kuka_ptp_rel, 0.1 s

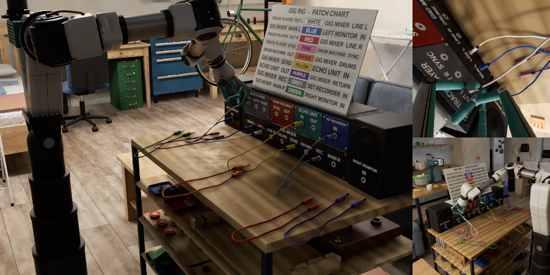R joints 98 13 -116 90 65 -61 -26, 732 40 112, 50 0 -87, -37 90 -22, 27, tips 0 -9 179, -38 -21 122, -4 6 176. Torso joints 410. Base. Camera -212 -1421 569, 45 84 -31, 88 -48 -2

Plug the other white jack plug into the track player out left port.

GRIP(11.8)
